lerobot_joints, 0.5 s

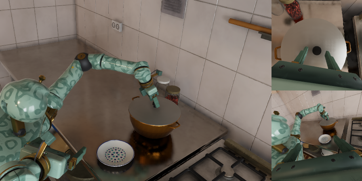R joints 99 29 -4 134 -104 105 -4, 394 -94 372, 14 94 -30, 98 -17 -9, 110. L joints -5 124 30 86 -102 82 20, 651 498 186, 37 20 -91, 47 -88 0, 58. Torso joints 70. Camera 625 -634 881, -6 87 -49, 99 10 7
{"right_j1.pos": 99.2, "right_j2.pos": 29.4, "right_j3.pos": -4.4, "right_j4.pos": 133.6, "right_j5.pos": -104.2, "right_j6.pos": 104.8, "right_j7.pos": -3.9, "right_grip.pos": 100, "left_j1.pos": -4.6, "left_j2.pos": 123.5, "left_j3.pos": 30.1, "left_j4.pos": 85.6, "left_j5.pos": -101.6, "left_j6.pos": 82.2, "left_j7.pos": 20.2, "left_grip.pos": 53, "t1.pos": 69.8}

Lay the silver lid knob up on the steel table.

{"right_j1.pos": 99.2, "right_j2.pos": 29.4, "right_j3.pos": -4.4, "right_j4.pos": 133.6, "right_j5.pos": -104.2, "right_j6.pos": 104.8, "right_j7.pos": -3.9, "right_grip.pos": 100, "left_j1.pos": -7.0, "left_j2.pos": 123.4, "left_j3.pos": 30.4, "left_j4.pos": 84.9, "left_j5.pos": -101.4, "left_j6.pos": 79.8, "left_j7.pos": 21.1, "left_grip.pos": 53, "t1.pos": 69.8}
